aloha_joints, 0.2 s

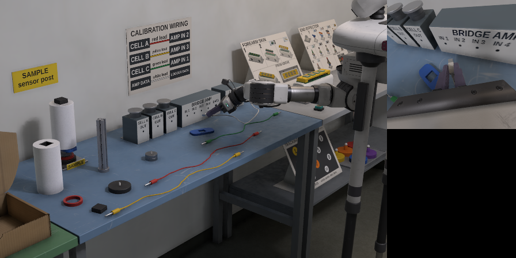R joints -59 96 102 114 -34 -76 84, 849 109 916, 73 38 -57, 46 -89 -1, 13. Torso joints 614. Base. Camera -752 2062 1759, 62 -71 -34, -76 -66 0
[-1.030, 1.683, 1.779, 1.995, -0.595, -1.323, 1.461, 0.12, 0.614, 0.000, 0.000, 0.000]

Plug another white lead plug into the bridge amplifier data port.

[-1.055, 1.701, 1.762, 2.125, -0.585, -1.283, 1.494, 0.00, 0.614, 0.000, 0.000, 0.000]
